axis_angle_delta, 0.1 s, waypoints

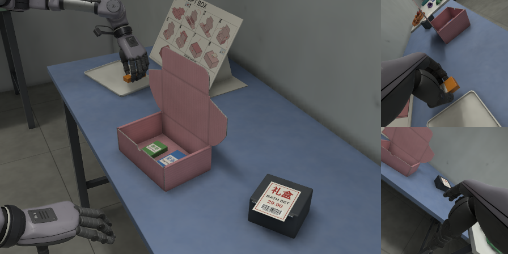R 449 -300 172, 25 18 -95, 78 55 31, 96, tips 15 -12 123, 26 105 125, 5 106 125, -16 106 122, -40 102 103. L 407 564 78, 0 0 -100, -65 76 0, 24, tips 15 -26 125, 22 -66 125, 5 -65 125, -12 -63 122, -31 -61 109. Base. Camera 685 -872 802, -4 84 -54, 100 5 0

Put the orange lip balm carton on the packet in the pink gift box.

right thumb: 0.0 0.0 0.0; index: 0.0 0.0 0.0; middle: 0.0 0.0 0.0; ring: 0.0 0.0 0.0; little: 0.0 0.0 0.0
left position: 0.7 -2.6 0.3; rotation: 0.05 0.00 -1.00 3.0; gripper: 0.9; thumb: 0.1 -1.0 -0.2; index: 0.0 0.3 -0.1; middle: 0.0 0.3 -0.1; ring: 0.0 0.1 0.0; little: 0.0 -0.1 0.0
base: 0.0 0.0 0.0
